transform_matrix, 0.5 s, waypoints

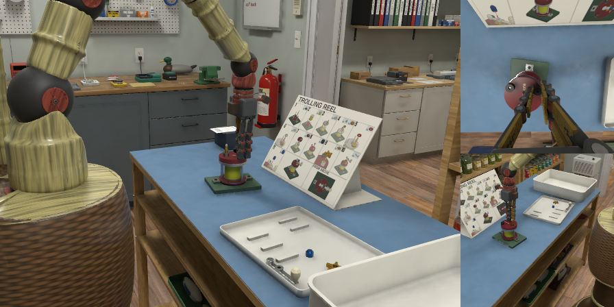R 648 152 126, 0 0 -100, -10 -99 0, 16. Camera -143 -969 553, 53 79 -30, 84 -55 2
matrix: 0.995 -0.101 0.000 0.648 -0.101 -0.995 0.000 0.152 0.000 -0.001 -1.000 0.126; gripper: 0.016

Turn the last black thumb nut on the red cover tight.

matrix: 0.509 -0.861 0.002 0.649 -0.861 -0.509 0.000 0.152 0.001 -0.002 -1.000 0.126; gripper: 0.009
